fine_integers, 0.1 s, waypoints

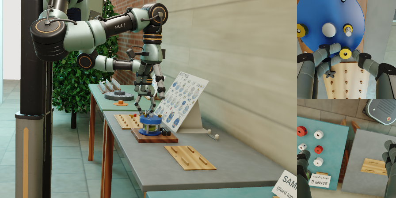R 383 -370 349, 3 0 -100, -50 87 -1, 126, tips 0 -75 146, 12 74 147, -12 74 147. L 347 336 127, 0 0 -100, -98 -20 0, 18, tips 0 18 145, 12 -18 147, -12 -16 146. Base. Camera 407 -1477 519, -2 98 -18, 100 4 7
38347,-37034,34900,-8085,30092,-70,12610,0,-7494,14556,1152,7369,14672,-1152,7369,14671,34723,33563,12719,24321,-19857,-69,1777,0,1788,14542,1151,-1774,14651,-1152,-1625,14618,0,0,0

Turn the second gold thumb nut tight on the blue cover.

38349,-36974,34916,-8086,30092,-61,12610,0,-7487,14559,1151,7361,14675,-1152,7361,14675,34858,33413,12744,30639,-7147,-60,1767,0,1651,14541,1151,-1597,14649,-1151,-1653,14614,6,-42,-2
